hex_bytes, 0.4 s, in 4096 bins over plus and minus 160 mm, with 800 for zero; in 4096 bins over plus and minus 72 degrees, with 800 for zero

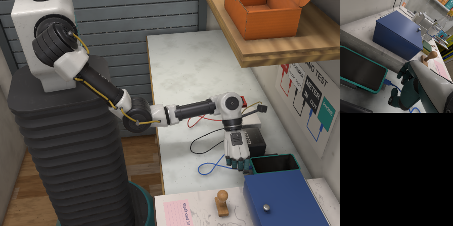R 214 851 746, 13 99 1, 3 1 -100, 16, tips 17 25 106, 17 68 107, 6 44 74, -10 40 66, -22 40 59. Base. Camera 907, -2 63 77, 100 4 0

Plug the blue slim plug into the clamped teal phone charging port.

6EF86F5C67EF8017E2D858008008008008008008008008008008008008008008007FC8017FF
